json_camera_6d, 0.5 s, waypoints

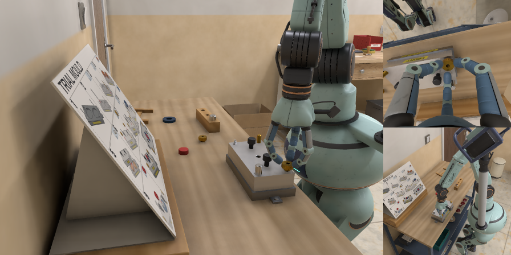R 227 72 747, 0 93 36, -51 31 -81, 25, tips 0 -18 146, 20 11 146, -17 11 146. Base. Camera 428, 0 -93 -36
{"arm": {"position": [0.227, 0.072, 0.747], "rotation": [0.863, 0.180, -0.472, -0.506, 0.309, -0.805], "gripper": 0.025, "thumb": [0.000, -0.018, 0.146], "index": [0.020, 0.011, 0.146], "middle": [-0.017, 0.011, 0.146]}, "base": [0.000, 0.000, 0.000]}

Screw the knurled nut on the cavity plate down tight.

{"arm": {"position": [0.226, 0.068, 0.744], "rotation": [0.863, 0.180, -0.473, -0.506, 0.309, -0.805], "gripper": 0.033, "thumb": [0.000, -0.024, 0.147], "index": [0.021, 0.013, 0.147], "middle": [-0.021, 0.012, 0.147]}, "base": [0.000, 0.001, 0.000]}
